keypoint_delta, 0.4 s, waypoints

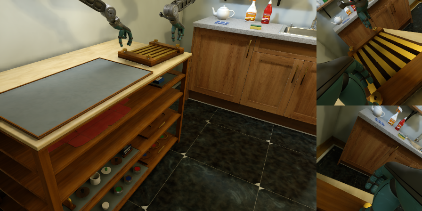R 145 377 1598, -1 100 1, 67 0 74, 42, tips 15 19 124, 24 75 126, 6 75 125, -10 40 66. L -190 380 1416, 1 100 -1, -68 0 -73, 42, tips 15 -18 125, 23 -75 125, 6 -75 125, -10 -40 66. Base. Camera 1295, 2 50 87, 100 -5 0

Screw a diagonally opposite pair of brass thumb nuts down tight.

R509503491514500495487500504t500500500i500500500m500500500r500500500 L501500500497501496502501504t500500500i500500500m500500500r500500499 B500500500
